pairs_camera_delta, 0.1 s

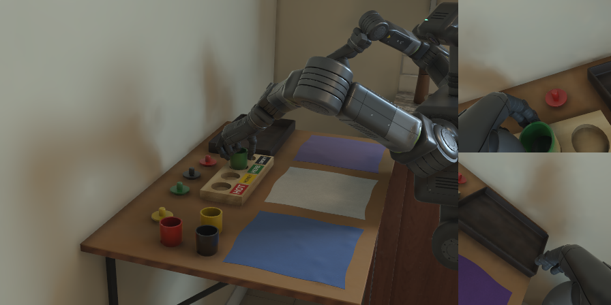R 330 -211 1794, -1 93 36, -94 -13 31, 96, tips 15 -12 123, 21 106 124, 4 106 125, -13 107 122, -28 104 102. L 24 6 1553, 4 77 63, 99 8 -15, 43, tips 15 -15 124, 23 -73 125, 6 -73 125, -10 -42 56, -22 -42 51. Base. Camera 1531, 1 -93 -36

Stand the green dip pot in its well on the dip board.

R: rotation rx=+0.0 ry=+0.0 rz=+0.0 | L: position x=+1 y=+8 z=+2 grip=-15 thumb thumb_x=+1 thumb_y=-15 thumb_z=-2 index index_x=-1 index_y=+7 index_z=-1 middle middle_x=-1 middle_y=+7 middle_z=-2 ring ring_x=+0 ring_y=+0 ring_z=+0 little little_x=+1 little_y=+1 little_z=+1
